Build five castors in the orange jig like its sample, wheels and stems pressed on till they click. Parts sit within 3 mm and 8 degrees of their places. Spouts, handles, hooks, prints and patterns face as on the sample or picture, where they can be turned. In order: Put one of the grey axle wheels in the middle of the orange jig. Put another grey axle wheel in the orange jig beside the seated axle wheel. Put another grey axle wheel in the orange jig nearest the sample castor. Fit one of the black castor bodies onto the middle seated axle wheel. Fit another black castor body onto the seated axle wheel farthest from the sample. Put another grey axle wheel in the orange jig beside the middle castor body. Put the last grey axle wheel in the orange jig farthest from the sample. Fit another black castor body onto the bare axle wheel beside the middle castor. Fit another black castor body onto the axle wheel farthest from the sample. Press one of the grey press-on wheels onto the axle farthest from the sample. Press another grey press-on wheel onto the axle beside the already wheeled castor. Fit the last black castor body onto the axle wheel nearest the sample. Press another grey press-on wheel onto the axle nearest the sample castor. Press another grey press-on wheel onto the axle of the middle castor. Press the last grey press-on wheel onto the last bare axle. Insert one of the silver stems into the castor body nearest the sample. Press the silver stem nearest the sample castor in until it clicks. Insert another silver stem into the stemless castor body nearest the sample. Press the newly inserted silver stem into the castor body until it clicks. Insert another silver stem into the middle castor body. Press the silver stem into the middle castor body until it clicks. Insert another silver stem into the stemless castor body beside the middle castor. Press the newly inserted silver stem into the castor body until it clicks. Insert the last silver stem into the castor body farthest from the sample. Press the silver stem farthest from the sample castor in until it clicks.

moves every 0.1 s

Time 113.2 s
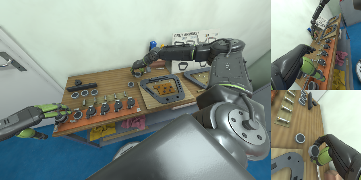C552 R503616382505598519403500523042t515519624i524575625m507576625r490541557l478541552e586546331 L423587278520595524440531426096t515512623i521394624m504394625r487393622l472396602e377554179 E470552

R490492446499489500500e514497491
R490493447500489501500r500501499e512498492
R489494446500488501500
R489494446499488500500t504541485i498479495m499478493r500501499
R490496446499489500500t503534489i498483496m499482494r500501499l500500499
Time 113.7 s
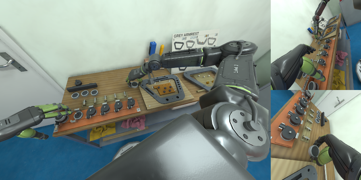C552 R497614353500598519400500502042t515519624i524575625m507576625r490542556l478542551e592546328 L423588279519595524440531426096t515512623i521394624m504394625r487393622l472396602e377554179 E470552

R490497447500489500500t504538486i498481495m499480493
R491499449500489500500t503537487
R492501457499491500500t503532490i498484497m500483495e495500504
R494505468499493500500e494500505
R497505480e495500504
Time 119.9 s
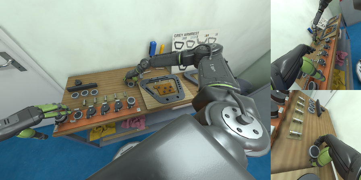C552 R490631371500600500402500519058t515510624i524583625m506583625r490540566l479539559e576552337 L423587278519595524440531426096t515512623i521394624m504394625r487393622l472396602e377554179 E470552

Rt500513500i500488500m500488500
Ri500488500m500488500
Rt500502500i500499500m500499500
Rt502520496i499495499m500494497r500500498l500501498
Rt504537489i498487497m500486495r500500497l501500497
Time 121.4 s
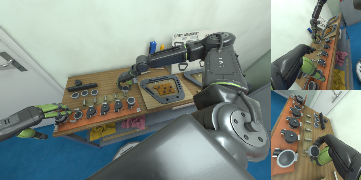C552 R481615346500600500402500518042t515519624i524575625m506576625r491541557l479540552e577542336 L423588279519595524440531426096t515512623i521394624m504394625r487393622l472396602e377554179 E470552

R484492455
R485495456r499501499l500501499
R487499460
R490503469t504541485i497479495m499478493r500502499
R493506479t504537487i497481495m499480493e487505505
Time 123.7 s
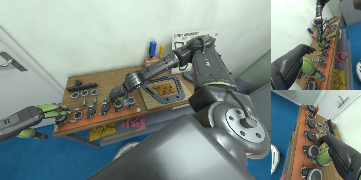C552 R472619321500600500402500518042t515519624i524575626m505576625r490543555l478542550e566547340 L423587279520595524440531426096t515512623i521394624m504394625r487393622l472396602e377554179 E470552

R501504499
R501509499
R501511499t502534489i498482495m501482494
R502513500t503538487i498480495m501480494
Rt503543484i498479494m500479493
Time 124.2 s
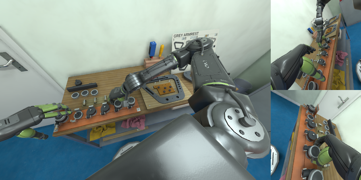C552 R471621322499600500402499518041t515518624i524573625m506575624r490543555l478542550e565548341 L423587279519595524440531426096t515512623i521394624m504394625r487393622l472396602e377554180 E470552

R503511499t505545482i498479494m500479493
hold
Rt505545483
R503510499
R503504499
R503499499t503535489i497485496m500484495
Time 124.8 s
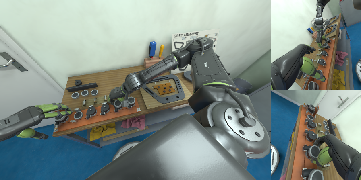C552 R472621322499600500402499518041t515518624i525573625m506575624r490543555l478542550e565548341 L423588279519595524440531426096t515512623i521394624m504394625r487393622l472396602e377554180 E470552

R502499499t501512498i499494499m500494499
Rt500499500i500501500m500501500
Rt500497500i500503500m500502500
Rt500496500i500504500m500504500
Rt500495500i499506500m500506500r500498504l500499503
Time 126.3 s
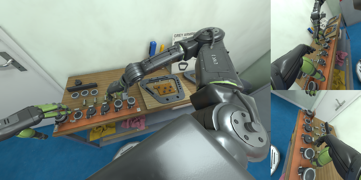C552 R472607321500600500402500518051t515514624i524579626m506580625r490541565l478539559e567539339 L423587279520595524440531426096t515512623i521394624m504394625r487393622l472396602e377554179 E470552

Rr500499501
hold
hold
B500502499
B501507498
B503516496
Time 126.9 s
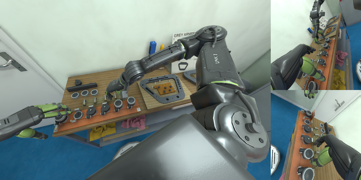C552 R472605321500600500402500518051t515514624i524579626m506580625r490540566l479539559e567538339 L423587279519595524440531426096t515512623i521394624m504394625r487393622l472396602e376554179 E470552

B505525494
B506533492
B507539490
B508546488
R500499499 B509551487
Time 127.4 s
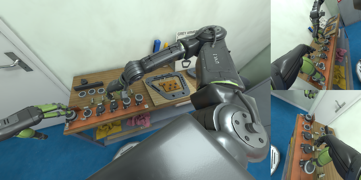C552 R472605321500600500402500518051t515514624i524579626m506580625r490540566l479539559e567538339 L423587278519595524440531426096t515512623i521394624m504394625r487393622l472396602e376554179 E470552

B510555486
B511559485
B511562484
B512564483
B512564483
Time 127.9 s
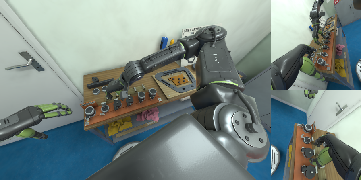C552 R472605321500600500402500518051t515514624i524579626m506580625r490540566l479539559e568538339 L423587279519595524440531426096t515512623i521394624m504394625r487393622l472396602e377554180 E470552

B512564483
B511562484
B510558485
B510554486
B509549488
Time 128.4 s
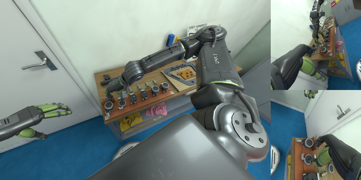C552 R473605321500600500402500518051t515514624i524579626m506580625r490540566l479539559e568538340 L423587279520595524440531426096t515512623i521394624m504394625r487393622l472396602e378554180 E470552

B508543489
B506537490
B505530492
B504522495
B503513497
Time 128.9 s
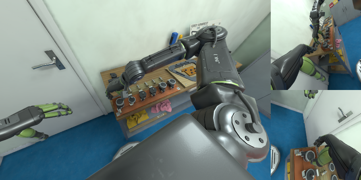C552 R473605321500600500402500518051t515514624i524579626m506580625r490540566l479539559e569538339 L424587279520595524440531427096t515512623i521394624m504394625r487393622l472396602e378554180 E470552

B501505499
hold
hold
hold
hold
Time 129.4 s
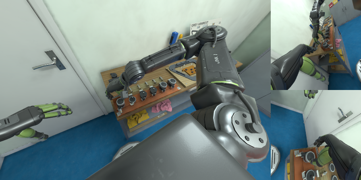C552 R472605321500600500402500518051t515514624i524579626m506580625r490540566l479539559e567538339 L423587278519595524440531427096t515512623i521394624m504394625r487393622l472396602e376554179 E470552

hold
hold
hold
hold
R499494507500504500500t500497500i500503500m500503500
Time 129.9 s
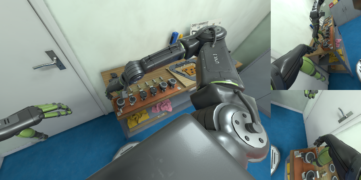C552 R472605321500600500402500518051t515514624i524579626m506580625r490540566l479539559e568538339 L423587279520595524440531426096t515512623i521394624m504394625r487393622l472396602e377554179 E470552

R496490517500510500500
R493492529500518500500
R491497539501524500500
R489501545501529500500e482499504
R488504548501531500500
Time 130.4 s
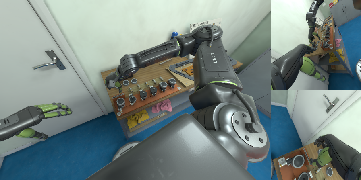C552 R468603338500600499414500551057t515511624i524582626m506583625r490540566l479539559e563537340 L423587279519595524440531426096t515512623i521394624m504394625r487393622l472396602e377554179 E470552

R488505548501531500500
R488507548501531500500
R489509547501531499500
R489510547501531499500e463505503
R489511547501531500500
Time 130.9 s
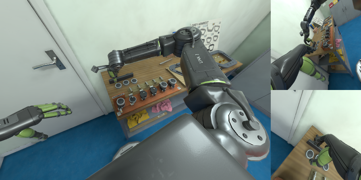C552 R462606361500600499451501587057t515511624i524582626m506583625r490540566l479539559e547540342 L423587278519595524440531426096t515512623i521394624m504394625r487393622l472396602e377554179 E470552

R488512546502532500500
R489515546502532499500
R489516545501531499500
R490518540501528500500e451519490
R492519534501525500500
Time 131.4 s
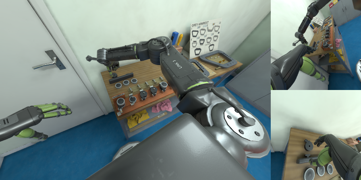C552 R455615388500600499512501599057t515511624i524582626m506583625r490540566l479539559e524549340 L423587278519595524440531426096t515512623i521394624m504394625r487393622l472396602e377554179 E470552

R494518525501521500500
R497518515501516500500
R500512507501510500500
R501505502
hold
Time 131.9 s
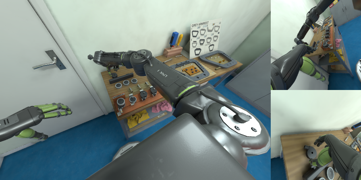C552 R453623396500600500537500593057t515511624i524582626m506583625r490540566l479539559e508557333 L424587278520595524440531426096t515512623i521394624m504394625r487393622l472396602e378554179 E470552

hold
hold
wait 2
R502499499
hold
hold
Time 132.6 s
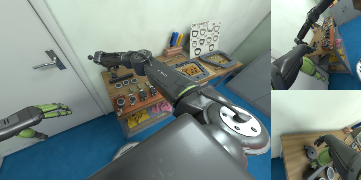C552 R453623396500600500537500593057t515511624i524582626m506583625r490540566l479539559e509557333 L424587278520595524440531426096t515512623i521394624m504394625r487393622l472396602e377554179 E470552

hold
R502510499
R502519499
R502518499
R501509500t500507500i500495500m500494500
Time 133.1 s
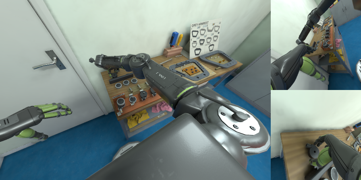C552 R453629396500600500537500593057t515511624i524582626m506583625r490540566l479539559e507561332 L424587278520595524440531426096t515512623i521394624m504394625r487393622l472396602e377554179 E470552

R501504499t500512500i500489500m500488500
Rt500507500i500492500m500492500
Rt501511499i500495499m500496499r500500499
Rt503528493i499489497m500491496r500500497l500500498
Rt505543485i498481495m500483494
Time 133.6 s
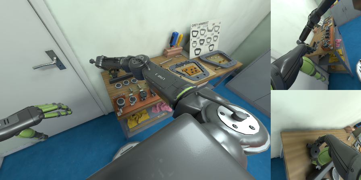C552 R453631396500600500537500593043t515518624i524577625m506576625r490540565l479539559e507562331 L424587278520595524440531426096t515512623i521394624m504394625r487393622l472396602e377554179 E470552

R502497500t505543483i498478494m499481493r500500497l501500497
R502487499500498500500t504543483i497475494m499478493r500500497
R503476498500494500500m499478492r500500497l501500498
R507469494500486501500r500500497l500500498e532474519
R510468488500479501500t505542484m500479493r500500497l500500498e542469521
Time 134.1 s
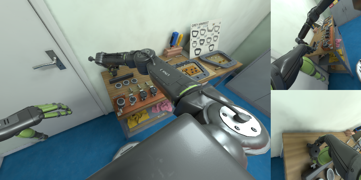C552 R454623395500600500527500596041t515520624i524577625m505576625r490540561l479539555e515556336 L424587278520595524440531426096t515512623i521394624m504394625r487393622l472396602e378554179 E470552

R514468481499475500500t504539486i498477495m500480494l500500498
R519468473499471500500t504537487i498479495m500481494r500501497l500501498
R522468467499468501500t504534489i498480496m500483495l500501498
R525473462499466501500t503532490i498482496m500484495e562479503
R526477460499465500500t503531490m500485495r500501499l500501499e560482498
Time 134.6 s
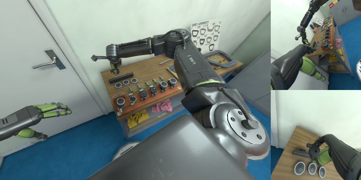C552 R463606380500600501473499596042t515520624i524577626m506576625r490540557l479540552e545541342 L423587278520595524440531426096t515512623i521394624m504394625r487393622l472396602e377554179 E470552

R527481459499465500500t503530491i498483496
R528484458499465500500i498482496r499501499l500501499
R529487456498465500500t503533490i498481496m500484495r499501499
R528491456498465500500t503535489m500483495r499502499
R529495456499465501500e543503483
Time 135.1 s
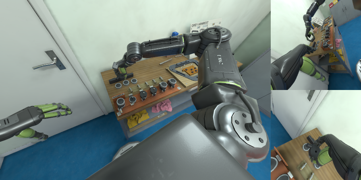C552 R478599358500600500420500561042t515519624i524576625m506575625r490542556l478542551e573539337 L423587278520595524440531426096t515512623i521394624m504394625r487393622l472396602e377554179 E470552

R529500456499465501500e539504482
R528507457499465500500
R526516460499465500500t504534489
R522525466499466500500
R517530475499470500500
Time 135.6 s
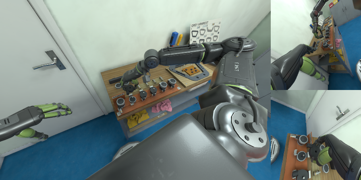C552 R492606337500600501400500502042t515519624i525576625m507575625r490543556l478542551e590544329 L423587279519595524440531426096t515512623i521394624m504394625r487393622l472396602e377554179 E470552

R510529486499476500500
R504522495499484500500
R501511498499492501500
hold
R500499500500500500500
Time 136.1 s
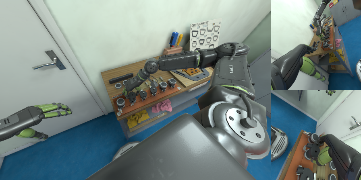C552 R494615333499600500403499476042t515519624i525576625m507575625r490543556l478542551e590548329 L423587279519595524440531426096t515512623i521394624m504394625r487393622l472396602e377554179 E470552

hold
hold
R501501500500502500500
R501503500500503500500
R502506500
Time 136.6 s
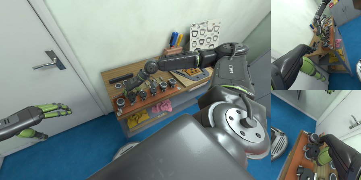C552 R494616334500600500402500478042t515519624i525576625m507575625r490543556l478542551e589548330 L423587279519595524440531426096t515512623i521394624m504394625r487393622l472396602e377554179 E470552

R501508499
R501512499e497500501
R501515499
R500513500
R500510499
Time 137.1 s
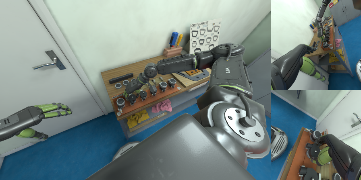C552 R494623334500600500402500479042t515519624i525576625m507575625r490543556l478542551e588550331 L423587279519595524440531426096t515512623i521394624m504394625r487393622l472396602e377554179 E470552

hold
hold
hold
Rt502518496i498490498m500492498
Rt501500500i500499500m500499500
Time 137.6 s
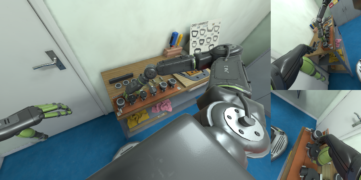C552 R494624334500600500402500479042t515519624i524576625m507576625r490543556l478542551e588550331 L423587279519595524440531426096t515512623i521394624m504394625r487393622l472396602e377554179 E470552

Rt500498500i500502500m500502500
Rt500497500i500504500m500504500
Rt500494500i500506500m500506500r500499502l500499501
Rt500495500m500505500r501497503l501497503
Rt500498500i499500500m500501500r500498506l501498505
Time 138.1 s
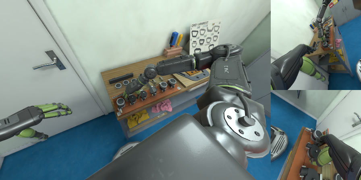C552 R494624334500600500402500479055t515512624i525582626m507581625r490541557l478540552e588550331 L423587279519595524440531426096t515512623i521394624m504394625r487393622l472396602e377554179 E470552

Rt500501500m500498500r500499504
R501494500i499497500r500500503l500500502
R501483500r500500502l500500503
R500469500501501500500t500501500i500499500r500500502
R499457500501502500500r500500502l500500503
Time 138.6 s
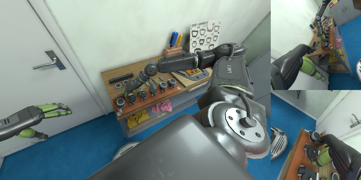C552 R494617334500600500402500479052t515513624i523580626m507580625r490540563l478539558e589548330 L423587279519595524440531426096t515512623i521394624m504394625r487393622l472396602e377554179 E470552

R492458508503503500500t500497500i500503500m500503500r500500502
R481471521504504500500t500497500r500500502e485486509
R473491531505505500500r500500502l501500501e475489515
R469509536505506501500e469496517
R469522537506507501500
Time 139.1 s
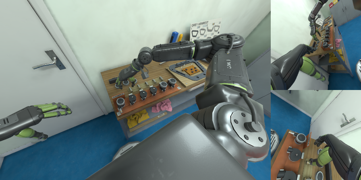C552 R484606346499600507401500488057t515511624i523582626m507582625r490540566l479539560e580542335 L423587279519595524440531426096t515512623i521394624m504394625r487393622l472396602e377554179 E470552

R471527535506506501500
R472529533506506501500
R473528531506506500500
R476524527505505500500
R481517522504504501500
